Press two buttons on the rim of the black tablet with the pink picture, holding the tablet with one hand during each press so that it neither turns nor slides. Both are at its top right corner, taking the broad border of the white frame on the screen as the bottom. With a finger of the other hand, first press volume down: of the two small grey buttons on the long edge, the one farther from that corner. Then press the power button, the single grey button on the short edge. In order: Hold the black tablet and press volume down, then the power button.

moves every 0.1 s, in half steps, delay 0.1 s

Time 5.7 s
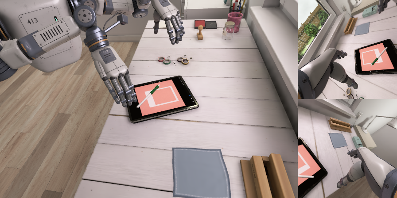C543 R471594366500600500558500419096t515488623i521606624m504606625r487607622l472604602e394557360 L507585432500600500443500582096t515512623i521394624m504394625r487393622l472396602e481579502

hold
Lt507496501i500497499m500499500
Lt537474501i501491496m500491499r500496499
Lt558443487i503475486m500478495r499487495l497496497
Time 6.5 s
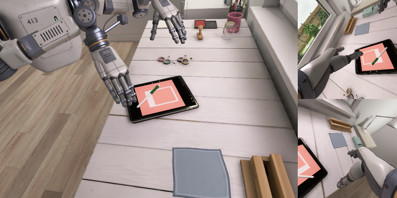C543 R471594366500600500558500419096t515488623i521606624m504606625r487607622l472604602e394557360 L507585432500600500443500582045t576417586i526362603m504352608r484362605l465386595e481579502

Lt489491495i498503503m500498499
Lt496506505i493527521m500520515r500511509l499501501
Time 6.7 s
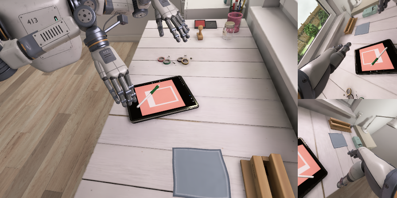C543 R471594366500600500558500419096t515488623i521606624m504606625r487607622l472604602e394557360 L507585432500600500443500582032t561400577i527359600m504348603r483358600l462381591e481579502

Lt492521512i491559528m499575520r503553521l502523512
Lt482535511i493579519m501602485r506591498l510562506
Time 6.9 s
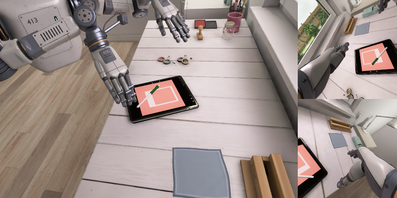C543 R471594366500600500558500419096t515488623i521606624m504606625r487607622l472604602e394557360 L507585432500600500443500582021t558403580i522374613m504361614r483365606l461383592e481579502

Lt471543501i497562506m503580455r507585458l515575477
Lt472534494m502535454r505547450l512551457
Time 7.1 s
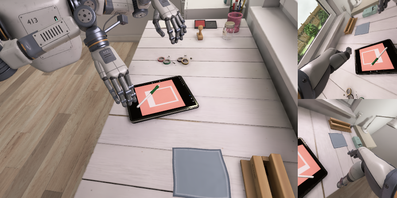C543 R471594366500600500558500419096t515488623i521606624m504606625r487607622l472604602e394557360 L507585432500600500443499582000t546425589i516428629m505440610r487434613l468428604e481579502

Lt482522494i500511498m501506478l508518466
Lt492509497i500503499m500501494l503502486
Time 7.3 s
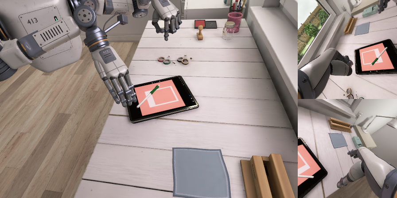C543 R471594366500600500558500419096t515488623i521606624m504606625r487607622l472604602e394557360 L507585432500600500443500582000t528449585i516445627m506456578r490460574l476461569e481579502

Lt497503498i500503499m500500498r500500495l501500495
Lt497503498i501505499l500499496
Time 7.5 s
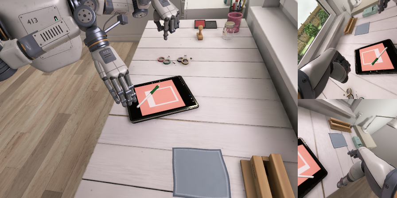C543 R471594366500600500558500419096t515488623i521606624m504606625r487607622l472604602e394557360 L507585432500600500443500582000t523453582i517448626m506456575r490460570l478462563e481579502

Lt498502498e502512489
Le503518483
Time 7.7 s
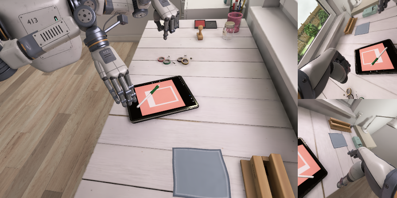C543 R471594366500600500558500419096t515488623i521606624m504606625r487607622l472604602e394557360 L507585432500600500443499582000t522455581i517450625m506456575r490460567l478461560e481580501

L501502498e503516483
L507510481497502501500e504508489
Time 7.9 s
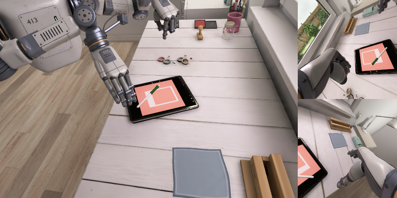C543 R471594366500600500558500419096t515488623i521606624m504606625r487607622l472604602e394557360 L507585432500600500443500582000t521456580i517452625m506456575r490460567l478461559e481582500

L516520458495504501500e508498491
L525530438490506501500e511490490
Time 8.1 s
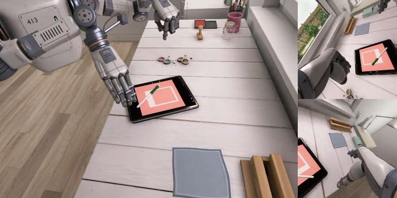C543 R471594366500600500558500419096t515488623i521606624m504606625r487607622l472604602e394558360 L508587429499600499444500583000t521456580i518452625m506456575r490460567l478461559e482582499

R502500501 L529538424486508504500
R509510517500492500500 L529544420486508504500
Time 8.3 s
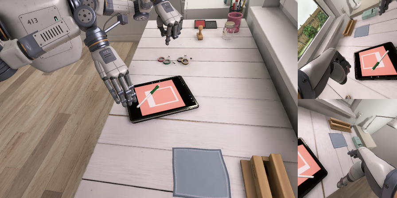C543 R471594366500600500558500419096t515488623i521606624m504606625r487607622l472604602e394558360 L511591422498600495446503584000t521456580i518452625m506456575r490460567l478461559e483580497

R519524535500482500500 L530548418485508502500e515504467
R528538551500474500500e515510514 L531552421485508502500e511530451
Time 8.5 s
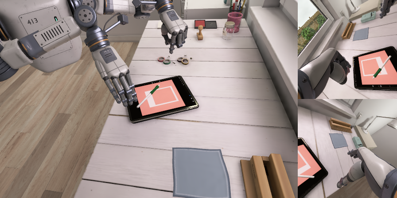C543 R472595369500600500562500421096t515488623i521606624m504606625r487607622l472604602e395559361 L514596413496600491449506586000t521456580i518452625m506456575r490460567l478461559e485580494

R533548562500468500500e519498516 L531556421485508502500
R534554564500466500500e521504519 L529558424485508502500
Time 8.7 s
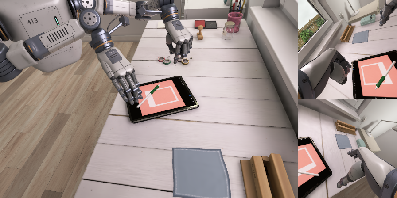C543 R476600375500600500570500428096t515488623i521606624m504606625r487607622l472604602e397559363 L517602404494599486451510587000t521456580i518452625m506456575r490460567l478461559e486584488

R533558562500466500500e522522522 L527562427485508502500
R530566560500466500500e518530520 L526572429485508502500
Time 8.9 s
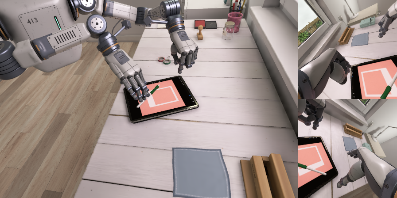C543 R479606382500600500579500438096t515488623i521606624m504606625r487607622l472604602e400561365 L520608396493598481454514588000t521456580i518452625m506456575r490460567l478461559e486588481

R528572554500466500500e516536521 L524578435486508504500
R525574545500466500500 L521580445486508504500
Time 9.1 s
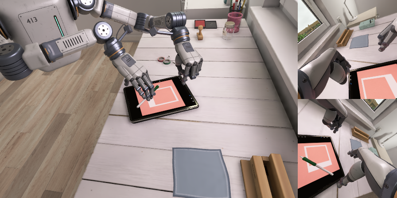C543 R482614388500600500586500449096t515488623i521606624m504606625r487607622l472604602e402565368 L523616388490597476456517588000t521456580i518452625m506456575r490460567l478461559e485594474

R520576537501466498500 L517582452486508501500
R512564523501474498500e500546512 L512570468488506500500
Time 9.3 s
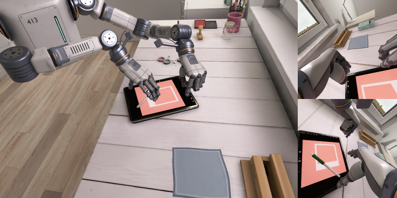C543 R485622393500600500592500461096t515488623i521606624m504606625r487607622l472604602e403569370 L525625382488595472459521589000t521456580i518452625m506456575r490460567l478461559e483597469

R506542510500484500500e497544510 L507546483493504500500
R502518504 L503522495
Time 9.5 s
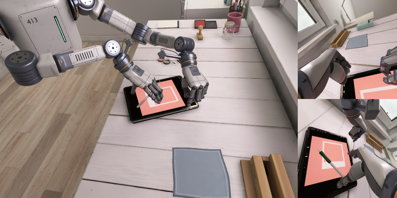C543 R486628395500600500595500469096t515488623i521606624m504606625r487607622l472604602e402574371 L526631379487594469461524589000t521456580i518452625m506456575r490460567l478461559e482598466

R502506501500498500500
R500500500
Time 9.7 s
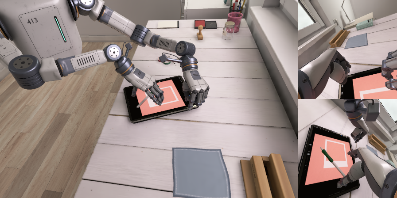C543 R487630396500600500596500471096t515488623i521606624m504606625r487607622l472604602e402575371 L526633379487594468461525589000t521456580i518452625m506456575r490460567l478461559e481599466

hold
R498500499 L500500500
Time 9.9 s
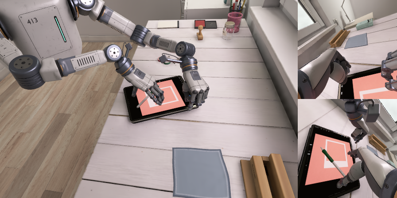C543 R486630396500600500596500471096t515488623i521606624m504606625r487607622l472604602e402575371 L526633379487594468461525589000t521456580i518452625m506456575r490460567l478461559e481599466

R500512500
R499526502
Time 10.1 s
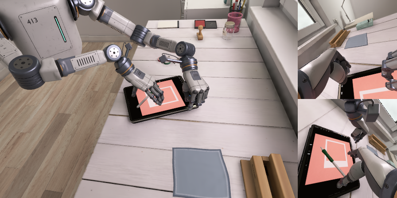C543 R486631396500600500596500471096t515488623i521606624m504606625r487607622l472604602e402575371 L526633379487594468461525589000t521456580i518452625m506456575r490460567l478461559e481599466

R498528503 L500500500499500502500
R499524502
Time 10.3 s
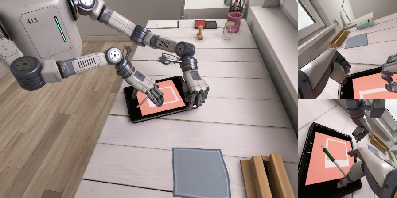C543 R486634396500600500596500471096t515488623i521606624m504606625r487607622l472604602e402577372 L526633379487594468461525589000t521456580i518452625m506456575r490460567l478461559e481599466

R500520500
R498516499
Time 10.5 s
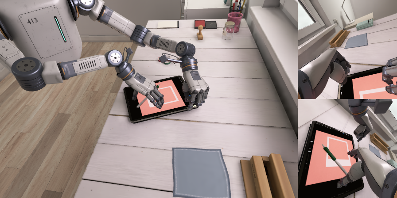C543 R486635396501600499596499471096t515488623i521606624m504605625r487607622l472604602e402577372 L526633379487594468461525589000t521456580i518452625m506456575r490460567l478461559e481599466

R497516501
hold
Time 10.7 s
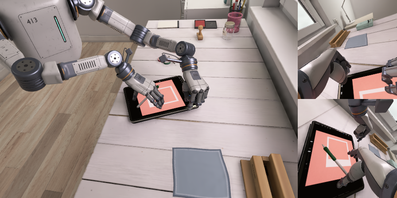C543 R486635396502600499596498471096t515488623i521606624m504605625r487607622l472604602e402578372 L526633379487594468461525589000t521456580i518452625m506456575r490460567l478461559e481599466

Rm500502501
Rm501502501
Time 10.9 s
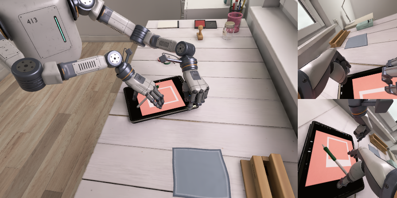C543 R487635396502600499596498471096t515488623i521606624m503605625r487607622l472604602e402578372 L526633379487594468461525589000t521456580i518452625m506456575r490460567l478461559e481599466

hold
R498518499m501503501 L501506498
R498522499 L501510498
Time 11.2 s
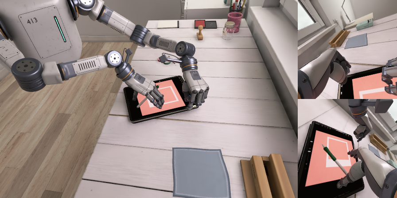C543 R487635396502600499596497471096t515487623i521606624m504605625r487607622l472604602e402578372 L526633379487594468461525589000t521456580i518452625m506456575r490460567l478461559e481599466

L503512499
R496524500m501505501 L503514499
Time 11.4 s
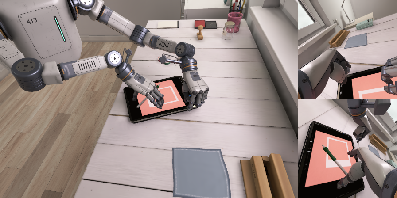C543 R487635396503600499596497471096t515487623i521606624m503604625r487607622l472604602e402578372 L526634379487594468461525589000t521456580i518452625m506456575r490460567l478461559e481599465

Rt501502501 L503514499
L501514498
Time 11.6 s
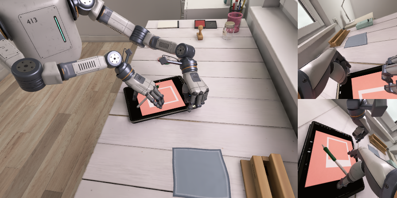C543 R487635396503600498596496471096t515487623i521606624m503604625r487607622l472604602e402578372 L526636379487594468461525589000t521456580i518452625m506456575r490460567l478461559e481600465

Rm502506501 L501514498
L501514498
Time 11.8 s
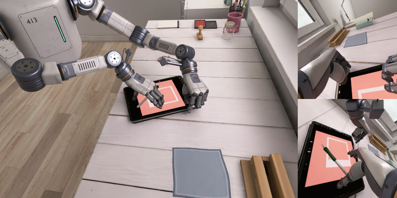C543 R487635396503600498596496471096t515487623i521606624m504605625r487607622l472604602e402578372 L526637379487594468461525589000t521456580i518452625m506456575r490460567l478461559e480600465

Rm502506500 L503514499
Rt501503501 L503514499
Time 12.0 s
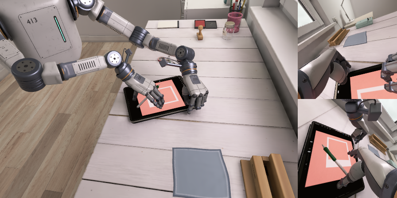C543 R487635396503600498596496471096t515487623i521606624m504608625r487607622l472604602e402578372 L526638378487594468461525589000t521456580i518452625m506456575r490460567l478461559e480600464

L502514501
Rt502503501 L502514501
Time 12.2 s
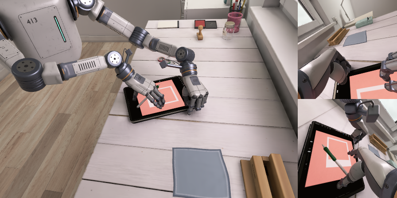C543 R487636396503600499596497471096t515487623i521606624m505611624r487607622l472604602e402578372 L526639378487594467461526589000t521456580i518452625m506456575r490460567l478461559e480601464

Rm500499501 L503502499i500501500
R496524500t502503501m500497502
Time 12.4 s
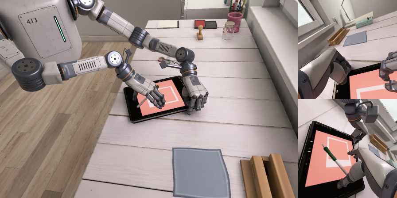C543 R487636396502600499596497471096t515487623i521606624m505612624r487607622l472604602e402578372 L526639379487594467461525589000t521456580i518452625m506456575r490460567l478461559e480601464

Rt502504501m499496502
Rm499495502 Li499500500
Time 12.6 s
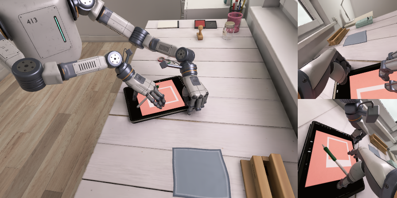C543 R487636396503600499596497471096t514486622i521606624m505612624r487607622l472604602e402578372 L526639379487594468461525589000t521456580i518453624m506456575r490460567l478461559e480600464

Rt502505502m499494502
Rm499493502 Li500499500
Rm500492502 L500502500
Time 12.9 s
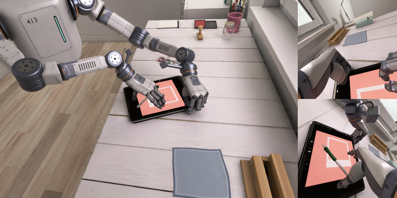C543 R487636396503600499596497471096t514486622i521606624m504611624r487607622l472604602e402578372 L526639379487594468461525589000t521456580i517453624m506456575r490460567l478461559e480600464

Rt503506502m500491503 L500500504
R494526499m500490503 L500496512
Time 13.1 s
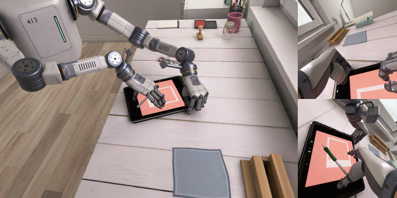C543 R487636396503600499596497471096t514486622i521606624m504611624r487607622l472604602e402578372 L526639379487594468461525589000t521456580i518454624m506456575r490460567l478461559e480601465

Rm499489503 L499496518
R494526499m499489503 L496500519
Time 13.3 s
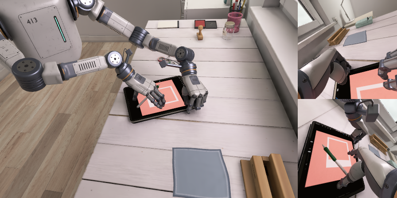C543 R487636396503600499596497471096t515486622i521606624m504611625r487607622l472604602e402578372 L526638380487594467461525589000t521456580i518454624m506456575r490460567l478461559e480601467

Rt503507502m499488503 L496504519
Rm500487502 L497504521i499498501
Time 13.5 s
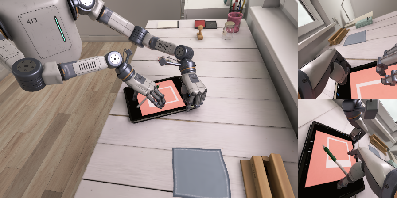C543 R487636396503600499596497472096t515486622i521606624m504611625r487607622l472604602e402578372 L525638382487594467461526588000t521456580i517452624m506456575r490460567l478461559e479601469

Rm500486503 L497504517
Rt503508503
